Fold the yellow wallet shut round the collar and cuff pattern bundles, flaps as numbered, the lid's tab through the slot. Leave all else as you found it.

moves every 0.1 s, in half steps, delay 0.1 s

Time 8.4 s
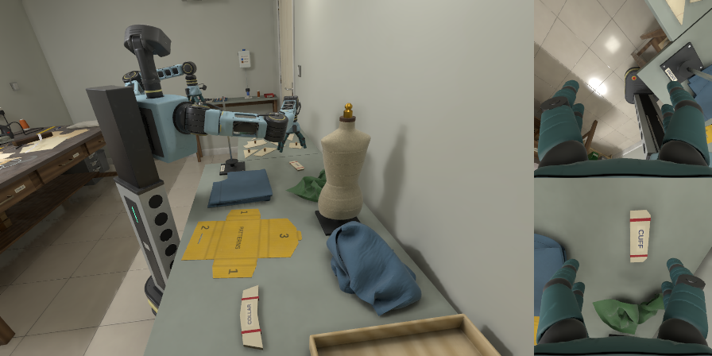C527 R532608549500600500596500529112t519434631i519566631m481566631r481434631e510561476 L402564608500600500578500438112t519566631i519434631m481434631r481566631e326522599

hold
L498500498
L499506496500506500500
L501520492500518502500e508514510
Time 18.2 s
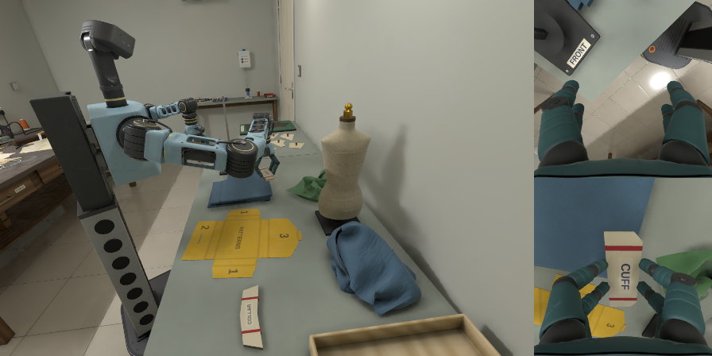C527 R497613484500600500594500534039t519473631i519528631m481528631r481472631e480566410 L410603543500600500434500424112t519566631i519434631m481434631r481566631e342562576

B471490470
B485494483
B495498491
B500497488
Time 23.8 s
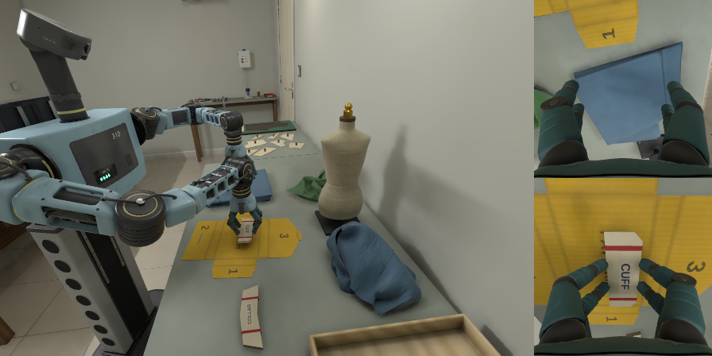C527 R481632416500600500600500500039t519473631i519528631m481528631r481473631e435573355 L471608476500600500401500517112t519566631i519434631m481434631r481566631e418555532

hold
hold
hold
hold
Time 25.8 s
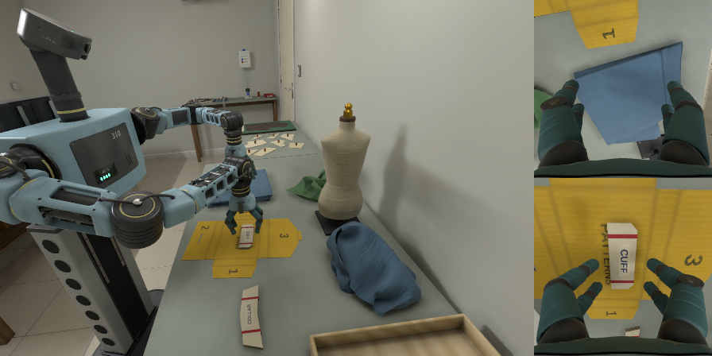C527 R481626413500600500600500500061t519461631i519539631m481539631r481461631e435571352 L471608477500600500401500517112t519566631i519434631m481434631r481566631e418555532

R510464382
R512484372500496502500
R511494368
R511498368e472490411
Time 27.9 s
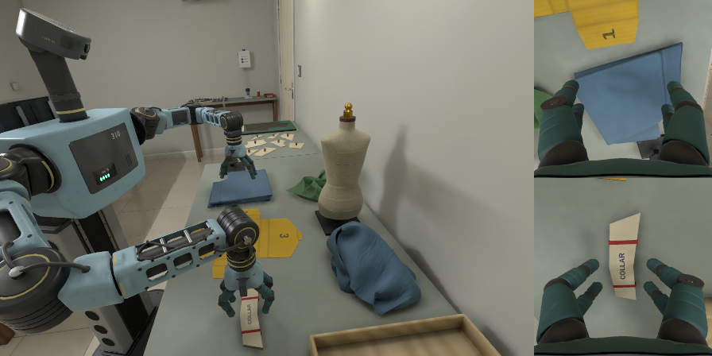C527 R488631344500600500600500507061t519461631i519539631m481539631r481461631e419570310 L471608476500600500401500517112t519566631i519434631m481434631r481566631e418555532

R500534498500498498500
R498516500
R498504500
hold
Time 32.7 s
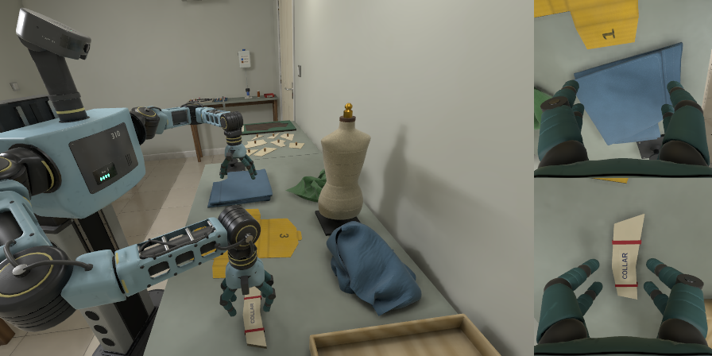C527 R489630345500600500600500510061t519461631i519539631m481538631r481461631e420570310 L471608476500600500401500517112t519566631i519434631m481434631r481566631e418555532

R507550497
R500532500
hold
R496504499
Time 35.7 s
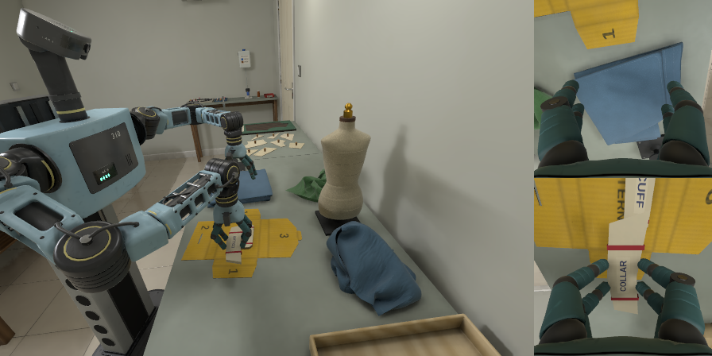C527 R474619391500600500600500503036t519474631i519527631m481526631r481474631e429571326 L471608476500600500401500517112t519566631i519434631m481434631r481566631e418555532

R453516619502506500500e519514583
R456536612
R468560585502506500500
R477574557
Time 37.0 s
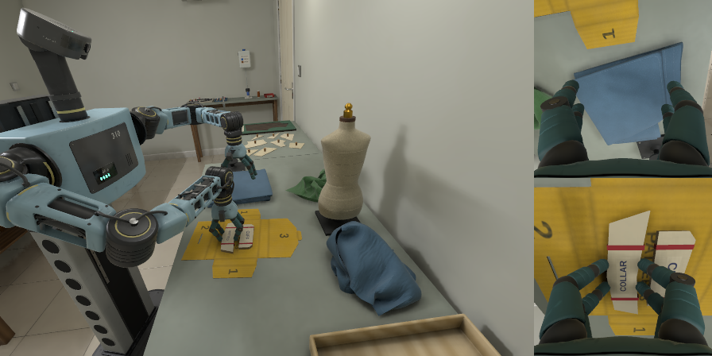C527 R465637416500600500600500498036t519474631i519527631m481526631r481474631e432579347 L471608476500600500401500517112t519566631i519434631m481434631r481566631e418555532

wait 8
Rt500504500i500493499m500494499r500507499
Rt500501500i500501500m500501500r500501500
Rt500498500i500502500m500502500r500498500
Rt500496500i500504500m500504500r500496500
Rt500494500i500505500m500505500r500494500
Rt500494500m500505500
Rt500496500
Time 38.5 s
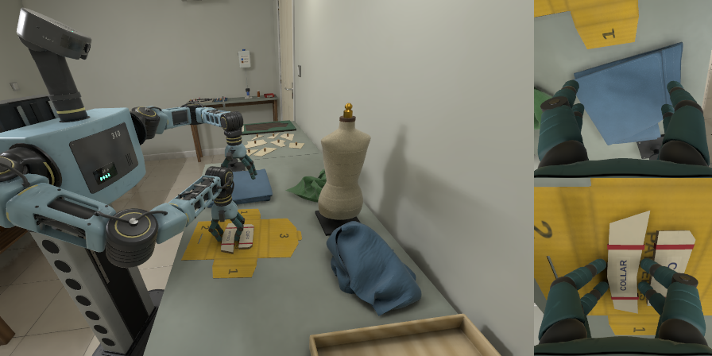C527 R465637416500600500600500498046t519469631i519532631m481531631r481469631e432579347 L471608476500600500401500517112t519566631i519434631m481434631r481566631e418555532

Ri500501500
R498486498 L491502482500510500500
R496464497 L478508455500526500500
R496434489 L464514422500548500500
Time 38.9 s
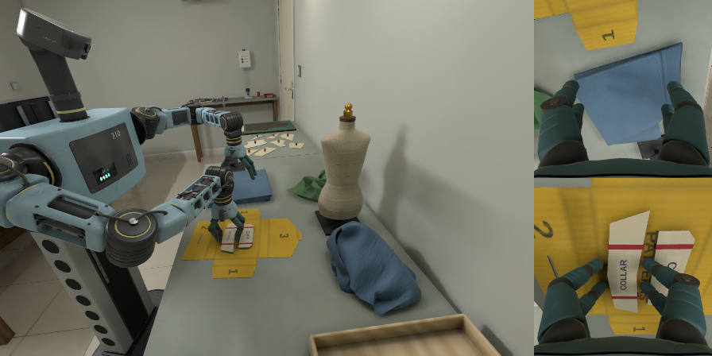C527 R465636416500600500600500498050t519466631i519533631m481533631r481467631e432579347 L470608475500600500402500520112t519566631i519434631m481434631r481566631e418555532

R493408474500502500500 L452520397500564500500
R487400453500504500500e509462453 L445522382500576500500
R481406427500504500500 L442524375500584500500
R476428404500506500500 L442524375500590500500
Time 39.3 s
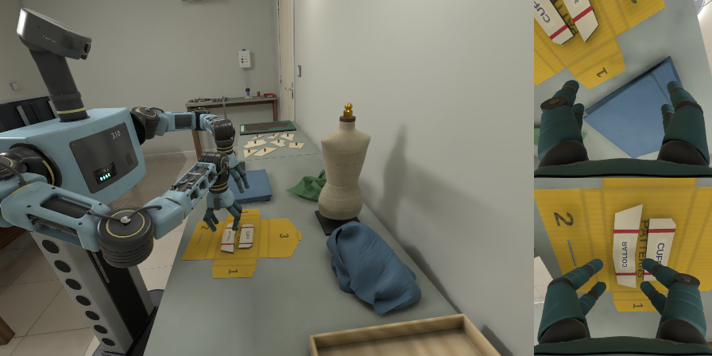C527 R464621412500600501600500497050t519466631i519533631m481533631r481467631e433575343 L462612458500600500416500554112t519566631i519434631m481434631r481566631e426561527

R473450385500506500500 L442524375500592500500
R471470376498508502500 L442524375500592500500
R469482372498508502500 L442524375498588500500e566542397
R469486372498508502500 L445530380498582502500e559536395
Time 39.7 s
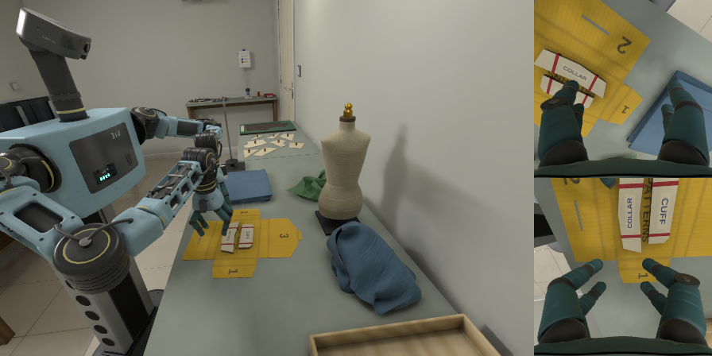C527 R459613393501600501600499493050t519466631i519533631m481533631r481467631e429572326 L453616437500600501456499590112t519566631i519434631m481434631r481566631e438571513

R467488372498508502500 L449540391498574502500
R467488372498508502500 L460550413500558500500
R467488372500508502500 L472554444498538500500
R469490376500508502500e410470414 L485546473498520500500
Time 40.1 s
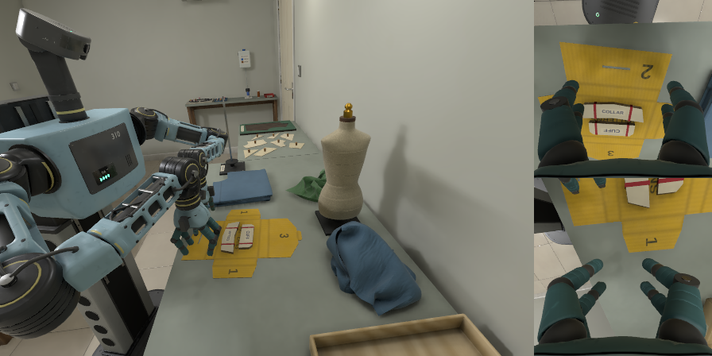C527 R454610371501600501599499489050t519466631i519533631m481533631r481467631e418570308 L445624419500600501496499600112t519566631i519434631m481434631r481566631e447577496

R471490385500508502500
R476490400498506502500
R480492421498506502500
R486494446
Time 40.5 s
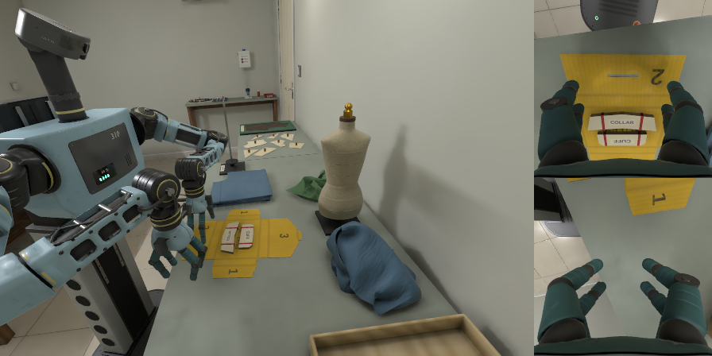C527 R450609352501600501599500484050t519466631i519533631m481533631r481467631e402565295 L444628417500600500502500600112t519566631i519434631m481434631r481566631e447580493

R491498472
hold
hold
hold
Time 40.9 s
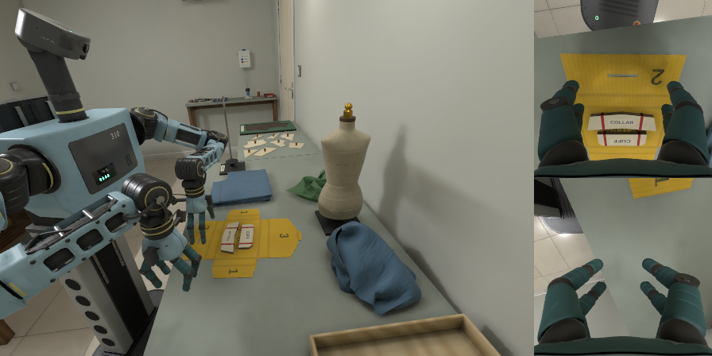C527 R448609347500600500599500483050t519466631i519533631m481533631r481467631e396563291 L444628417500600500502500600112t519566631i519434631m481434631r481566631e447580493

L498500500
R498498502
R497498504
hold
R499498504
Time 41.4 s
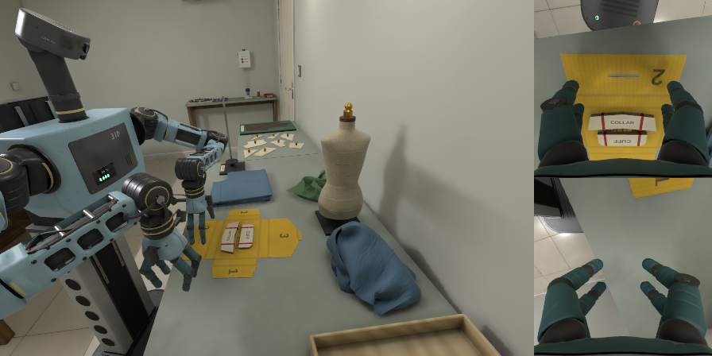C527 R448608347500600500599500483050t519466631i519533631m481533631r481467631e396563291 L444628417500600500502500600112t519566631i519434631m481434631r481566631e447580493

hold
hold
hold
L499522504
L499544504
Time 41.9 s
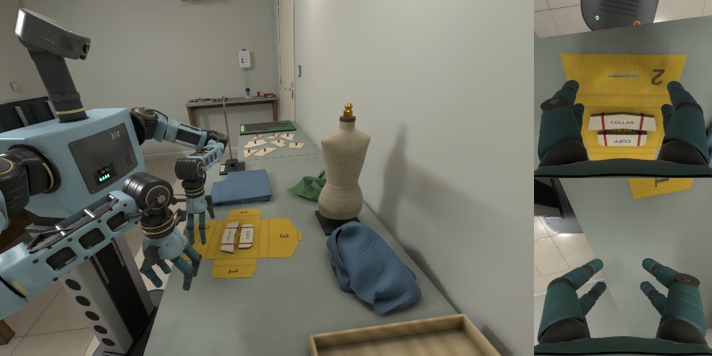C527 R448608347500600500599500483050t519466631i519533631m481533631r481467631e397563292 L444628417500600500502500600112t519566631i519434631m481434631r481566631e447580493

L499558506
L498550500
L497534485
L496516467
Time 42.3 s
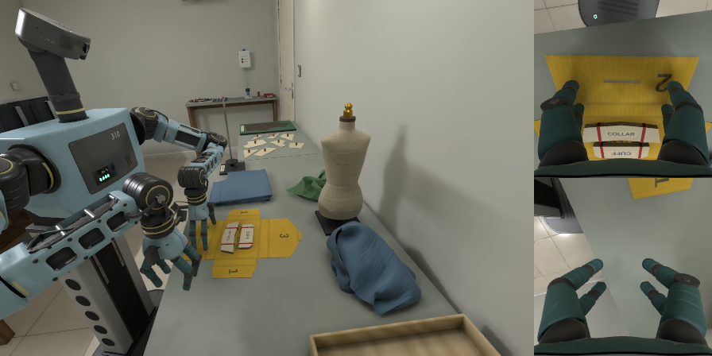C527 R448608347500600500599500483050t519466631i519533631m481533631r481467631e397563292 L444636417500600500502500600112t519566631i519434631m481434631r481566631e445582493

L496506448
L494504436500502500500
L493504427r500498501
L492504425t500498501
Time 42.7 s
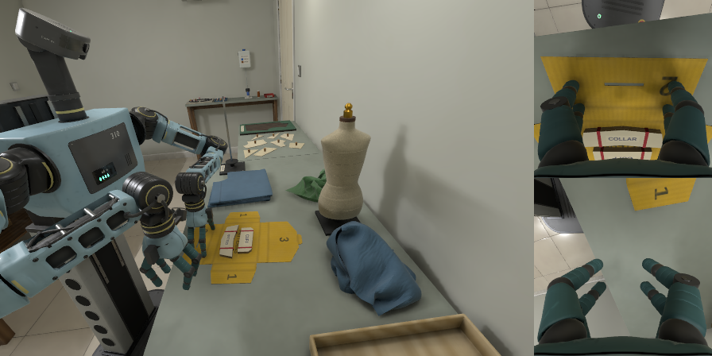C527 R448608347500600500599500483050t519466631i519533631m481533631r481467631e397563292 L443638410500600500502500600112t519567631i519434631m481435631r481568630e446584486

L493504431r500497501
L492504444m500499500
L495506464t500498501i500499500m500498500
L497502483
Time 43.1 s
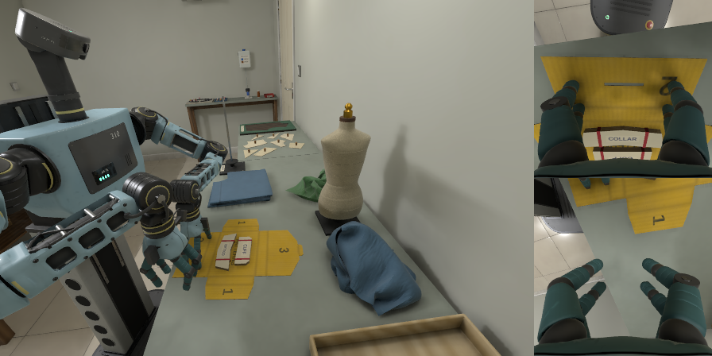C527 R448608347500600500599500483050t519466631i519533631m481533631r481467631e397564292 L442638399500600500503500600112t519567631i519434631m481435631r481567631e448586475

L499490494t500498501
L498474498m500499499r500497502
L498450500t500498500m500499499r500498501
L498432502t500500499r500501500
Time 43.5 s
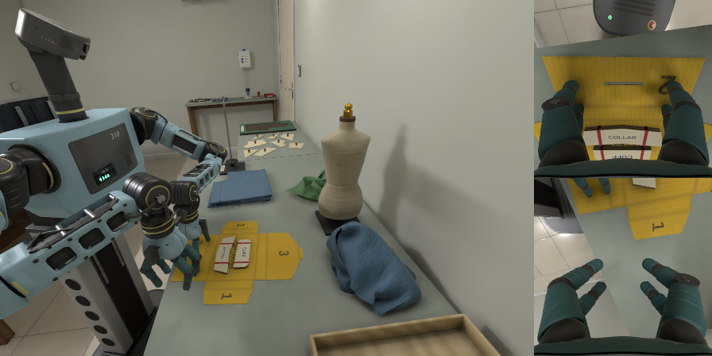C527 R448608347500600500599500483050t519466631i519533631m481533631r481467631e397564292 L442636396500600500503500600112t519565632i519433631m481433631r481565631e448586472

L498444502t500501499m500501500r500501499
L498468502m500501500
Li500501500
hold
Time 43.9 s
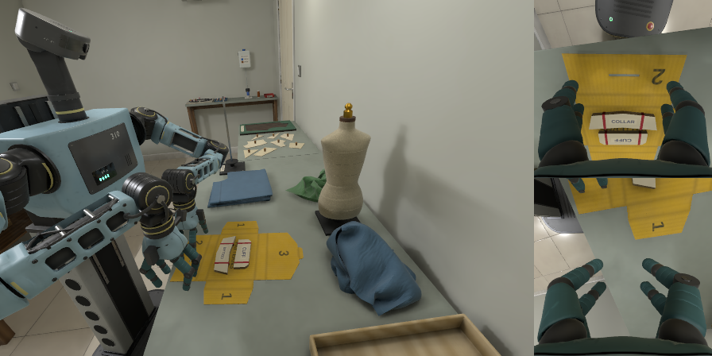C527 R448608347500600500599500483050t519466631i519533631m481533631r481467631e397563292 L442627396500600500503500600112t519565631i519433631m481434631r481565631e450583471

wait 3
L499500504
hold
hold
L499500504
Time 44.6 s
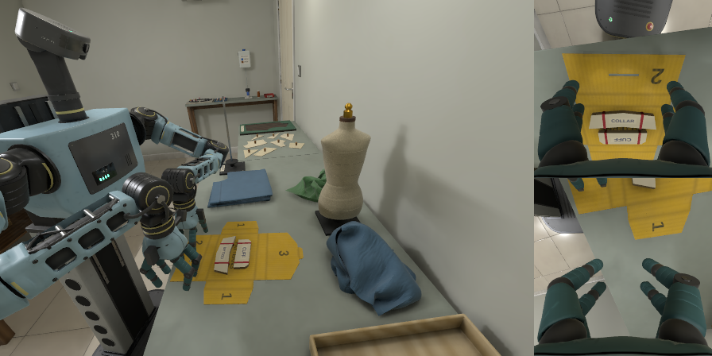C527 R448608347500600500599500483050t519466631i519533631m481533631r481467631e397563292 L442627396500600500503500600112t519566631i519434631m481434631r481566631e450583472

hold
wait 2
Rt500499500i500502500m500502500r500498500
Rt500491502i500510502m500510502r500490502
Rt500479502i500521502m500521502r500479502
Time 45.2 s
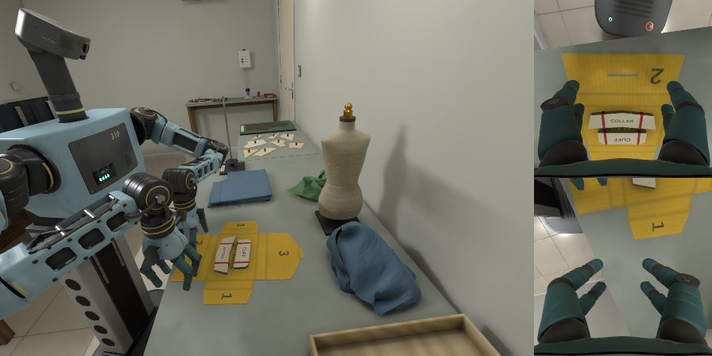C527 R448608347500600500599500483052t519466631i519534631m481534631r481466631e397563292 L442627397500600500503500600112t519566631i519434631m481434631r481566631e450583472

Rt500475501i500528500m500528500r500472500
Rt500477498i500525498m500524498r500475498
Rt500486498
hold
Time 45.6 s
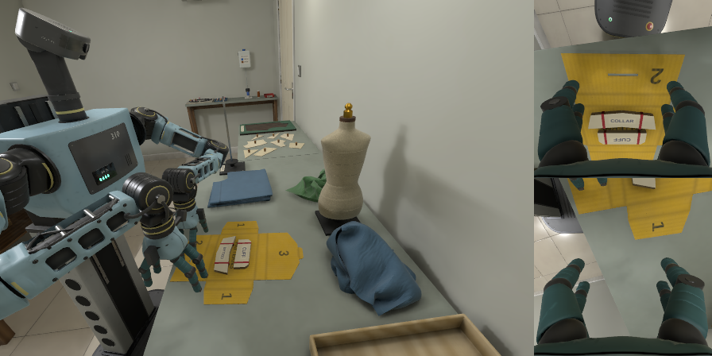C527 R448608347500600500599500483107t519438632i519561632m481561632r481439632e397563292 L442627397500600500503500600112t519566631i519434631m481434631r481566631e450583472

hold
hold
R507504505502484498500t500512500i500488500m500488500r500512500 L504482509t500488500i500512500m500512500r500488500
R517510509502468498500 L511468516t500487500
R530518516504450499500t500511500i500489500m500488500r500511500 L526460535t500488500i500511500m500512500r500488500
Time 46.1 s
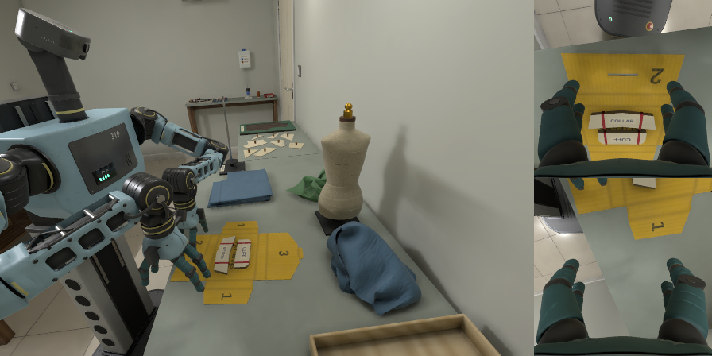C527 R449608347500600501599500485111t519437632i519564631m481563631r481436631e397564292 L442627397500600500503500600111t519563631i519436632m481436631r481564631e450583472

R537524519504440499500t500510499i500490499m500489499r500510499 L541468555498500500500t500489500i500510500m500511500r500489500
R545528523507430497500t500511499i500489500m500489498r500511500 L552478569496500499500t500488495i500510499m500511498r500489498
R546530525507424495500t500511494i500489495m500489493r500511496 L557488576494500501500t500488491i500510496m500511494r500489494e494476586
R548532523507418493500t500513487i500488489m500486486r500512489 L559494576492500500500t500484483i500511490m500512487r500488487
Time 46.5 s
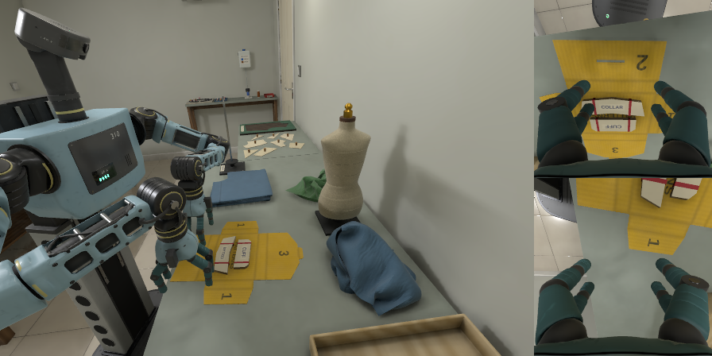C527 R455612350500600504598499518081t519452631i519549631m481548631r481451631e401566294 L448621404500600499503501600079t519546630i519451632m481451631r481549631e451580480

R547534523507416493500t500516483i500483483m500484483r500515484 L559498576492500500500t500486486i500516484m500517483r500484483
R545538521510414492500t500510490i500489490m500491492r500511490 L559498576490500500500t500495493i500515484r500487486
R543540520510414492500t500505499i500489497m500491498r500512497 L557500576490500500500t500497496i500505493m500505494r500495494
R537546517508414489500t500502497i500497495m500497496r500503495 L557506576490500500500i500504494m500503496r500497496
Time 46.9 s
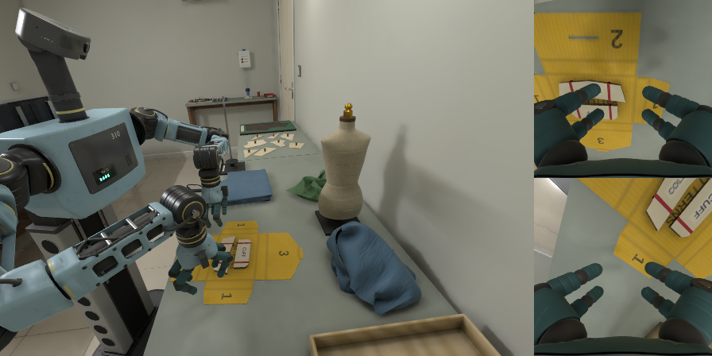C527 R463618354500600509579495562046t519470616i519532618m481531616r481467619e406569298 L459620417499600493503507600046t519530614i519467618m481469616r481531616e448576495

R532548516507416487500i500497494r500503494e519510518 L555514574490500498500t500497498i500501500m500502499r500497499
R524548513507422487500 L550530567492500499500t500493497i500509497m500510496r500490496
R517546507507428487500t500505497i500493497m500493496r500507497 L544544557492500499500t500498499i500504499m500504499r500496499
R511542504506438489500t500512493i500483491m500482490r500518491 L531556542492500500500t500501500i500500498m500499499r500501499
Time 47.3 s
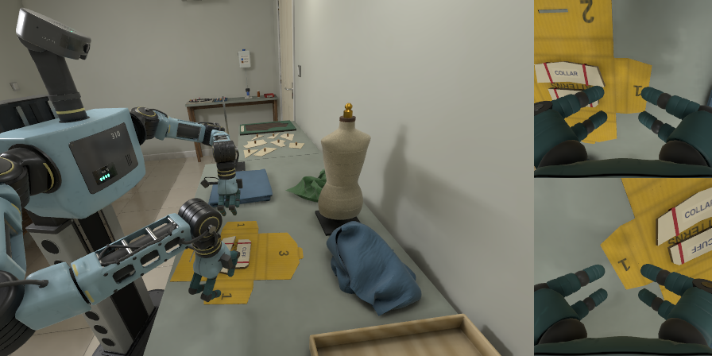C527 R469627357500599513539487591040t519472613i519528613m481528613r481472614e409571301 L469622429500599487503513599039t519527612i519472614m481473613r481527613e442574507

R506536501506446491500t500499500i500501500m500501500r500499499 L519558528
R502530502503464493500 L510552514496500499500
R500524500503480496500 L503542507
R498516500 L500526502
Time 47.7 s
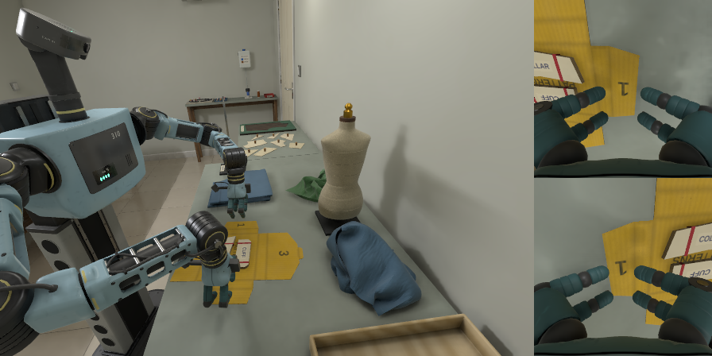C527 R471633357500599517506483598032t519475611i519523611m481523611r481477611e409573302 L473632435499599483503517599039t519527612i519472612m481473612r481527612e438575511

hold
hold
hold
hold
hold
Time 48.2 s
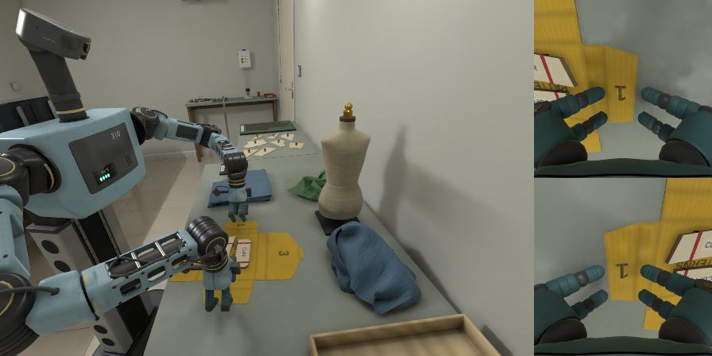C527 R471636357500598518503482598039t519472612i519528612m481528612r481472612e409574302 L474636435499599483503517598040t519528612i519472612m481472612r481528612e437576511

L498498500
L498496498
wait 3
R498512500 L498516498
R498526500 L497530495498498500500
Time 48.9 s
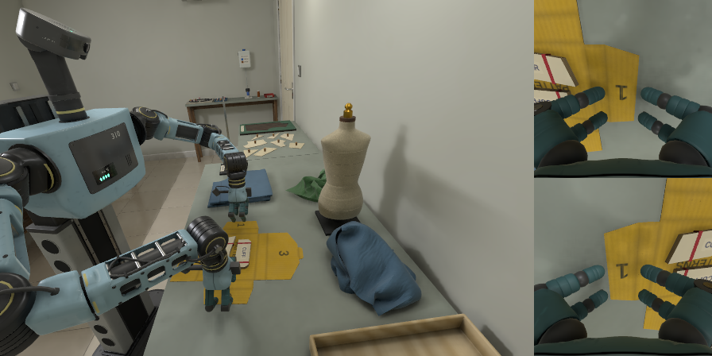C527 R471636357500598518503482598039t519472612i519528612m481528612r481472612e409574302 L474635435499599483503517598040t519528612i519472612m481472612r481528612e437576511

R498530502 L497534493
R497524504498500498500 L497524493
R499512506 L497514493
R498508510 L498506491
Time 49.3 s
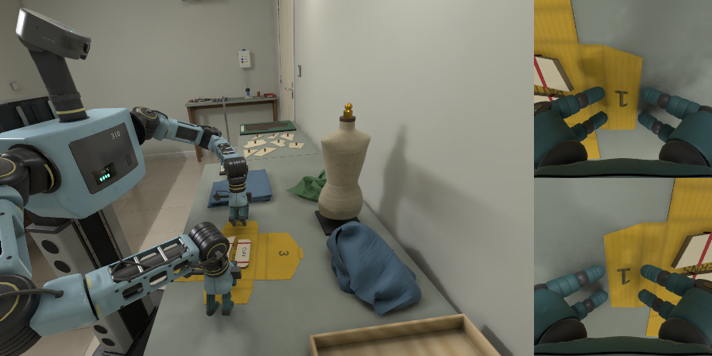C527 R471640357500598517503483598039t519472612i519528612m481528612r481472612e409575303 L474640434499598482503518598040t519528612i519472612m481472612r481528612e437578510

R498502512500500500500 L498502487
R497502514 L499500485
R498500512 L498500487
L500500492t500501501r500501501
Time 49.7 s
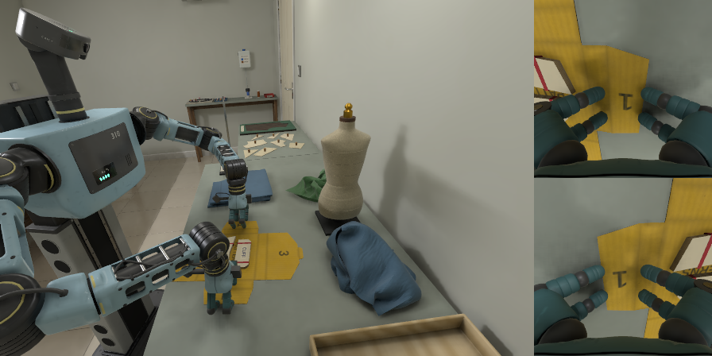C527 R471641359501599517503483598039t519472612i519528612m481528612r481472612e410576304 L473641432500598482503518598040t519528612i519472612m481472612r481528612e438579509

R499500508
L499502494
Rt500501499r500501499
Lt500499499r500499499
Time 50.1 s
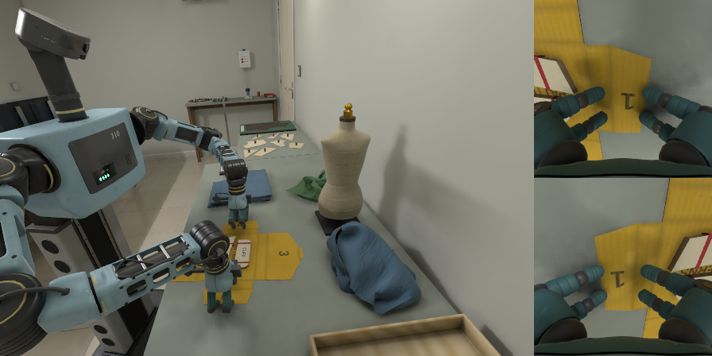C527 R471641359501599516503483599040t519471613i519528612m481528612r481471613e410576304 L473640431500599483502517598041t519529613i519472612m481472612r481529613e438579508

hold
Rt500502499 Lt500498499
R499496506 L499498494
R499490508t500502498 L499490494t500498499r500498499
R499482508r500502498 L500482492t500498498
R498474512 L498474491r500498498
R497468518t500503498 L497468485
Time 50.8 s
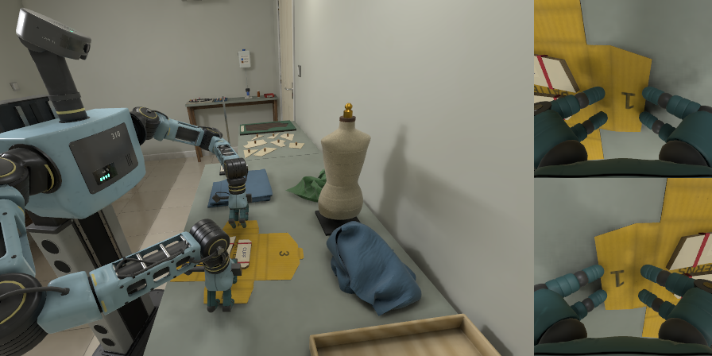C527 R471639359501599517503483599040t519471613i519528612m481528612r481471613e410576304 L474639431500599483503517598041t519529613i519472612m481472612r481529613e438579508

R497464524 L496466479t500497497r500497498
R500464533t500503498r500502498 L496466469
R498468540 L495470462r500498498
R500478545 L496476456
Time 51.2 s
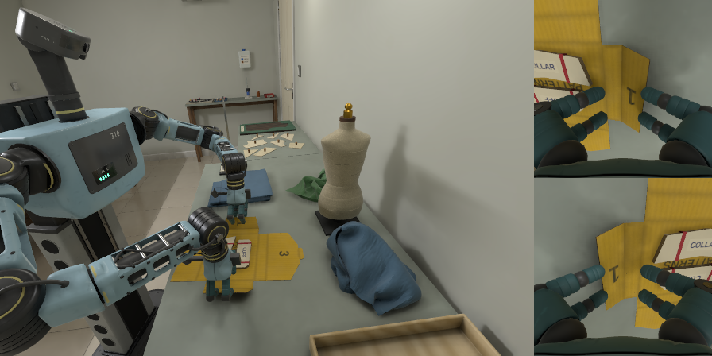C527 R471633363501599516503484599039t519473612i519528612m481528612r481473612e411574304 L473633428500599483503517598039t519527611i519472612m481472612r481527612e440578507

R500486543 L496484456r500500501
R499492536 L497492463t500501501r500501501
R499496526t500499501r500499502 L497496473t500501502
R499498516t500498501r500498502 L497500483t500502502r500501501
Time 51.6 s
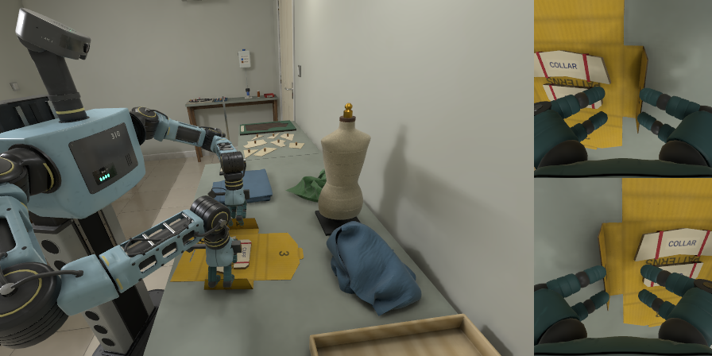C527 R471630369501599517503483599038t519474611i519528612m481528612r481474610e415574307 L473630422499598483503517598038t519526610i519472612m481472612r481527612e443578502

Rr500498502 L497500493t500502502r500501501
Rt500499501r500498502
Rr500497502 Lt500503502
Lt500503502
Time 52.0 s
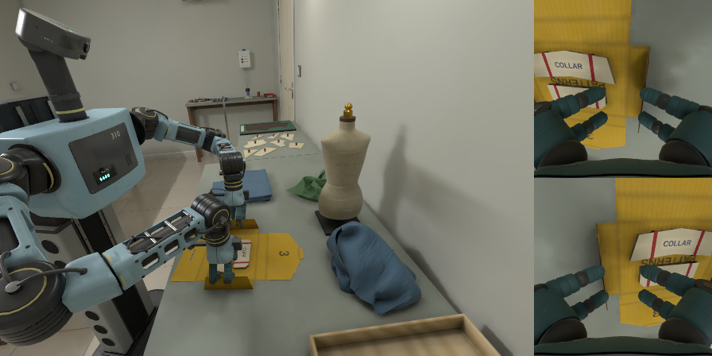C527 R471630371501599517503483599039t519472612i519528612m481528612r481473611e416574308 L473630420499598482503518598039t519526611i519472612m481472612r481528612e444579500

R498498500502502500500t500493505i500508506m500508506r500489508 L498500502500498500500t500510507i500493505m500493505r500507505
R497488493504518503500t500485516i500521519m500520519r500473521 L499490508499482504500t500522518i500480518m500480519r500520518
R497478485505536507500t500481519r500471521e494488487 L499478516497464507500t500524521i500481518r500519518e495490517
R495478471508562514500t500484515r500478517 L498478530493436513500t500517517e485490534
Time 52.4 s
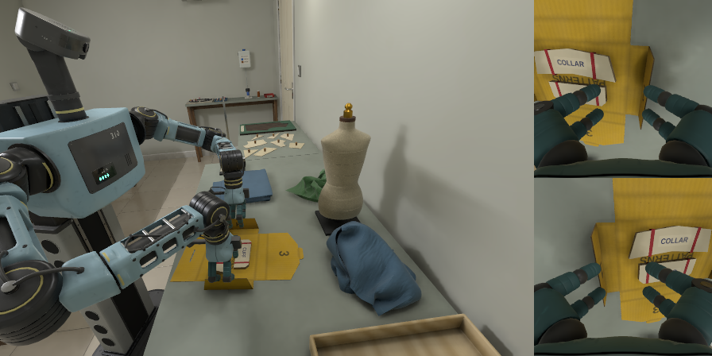C527 R472627370502598517508483598061t519462623i519539624m481539624r481463623e415574308 L473627421499599483498517599061t518538622i519461623m481461623r481539623e444578500

R498480459511584518500t500491508i500505504m500505504r500491506 L500480541491416517500t500504508
R496476444512602523500t500498503r500501501 L500478555490398520500t500497503
R494480436512612525500t500502499r500505498 L498482565489390524500t500498499
R495490432511614527500 L497492569491386527500t500498497
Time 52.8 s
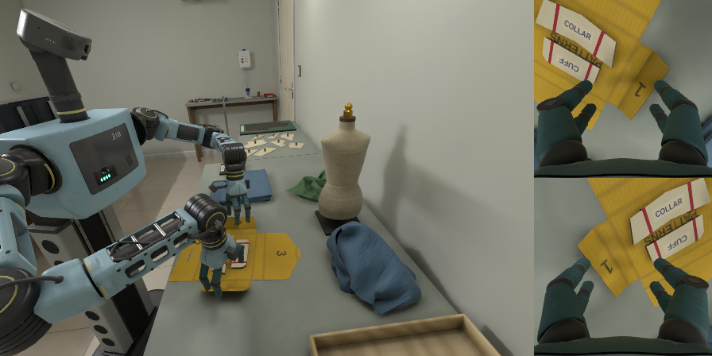C527 R471624363501598522555481581084t518448634i519548631m481548631r481448634e412572304 L474624428499597478450519584081t518549634i519452631m481452631r481548631e441577507

R497498432511614529500t500503498r500503498 L499498569490386529500t500499497
R498510435511606529500 L499510567492392531500
R497522440511598529500t500500499 L501522559492402529500
R498538459508576522500e478504490 L498538542494424523500
